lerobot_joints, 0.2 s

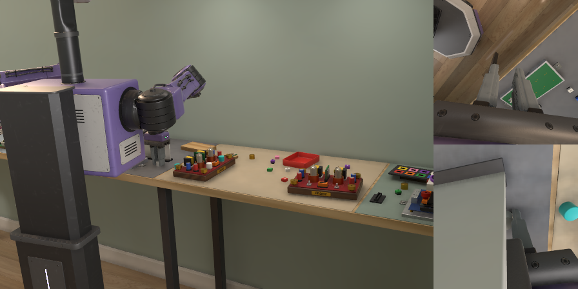R joints 99 -1 54 66 -44 -73 87, 544 26 16, 0 0 -100, -16 -99 0, 21. L joints 124 78 65 128 -43 -112 18, 390 291 184, -1 -1 -100, 92 38 -1, 23. Torso joints 722. Base. Camera -1060 -872 600, 89 36 -28, 36 -93 -5
{"right_j1.pos": 99.4, "right_j2.pos": -1.3, "right_j3.pos": 54.2, "right_j4.pos": 65.6, "right_j5.pos": -43.6, "right_j6.pos": -73.5, "right_j7.pos": 87.4, "right_grip.pos": 22, "left_j1.pos": 123.9, "left_j2.pos": 77.9, "left_j3.pos": 64.7, "left_j4.pos": 128.1, "left_j5.pos": -42.7, "left_j6.pos": -112.3, "left_j7.pos": 18.0, "left_grip.pos": 25, "t1.pos": 721.8, "forward.pos": 0.0, "left.pos": 0.0, "turn_left.pos": 0.0}

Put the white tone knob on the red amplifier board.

{"right_j1.pos": 101.2, "right_j2.pos": -0.8, "right_j3.pos": 54.8, "right_j4.pos": 66.7, "right_j5.pos": -42.4, "right_j6.pos": -74.7, "right_j7.pos": 88.1, "right_grip.pos": 0, "left_j1.pos": 123.9, "left_j2.pos": 77.9, "left_j3.pos": 64.7, "left_j4.pos": 128.1, "left_j5.pos": -42.7, "left_j6.pos": -112.4, "left_j7.pos": 18.1, "left_grip.pos": 25, "t1.pos": 721.9, "forward.pos": 0.0, "left.pos": 0.0, "turn_left.pos": 0.0}
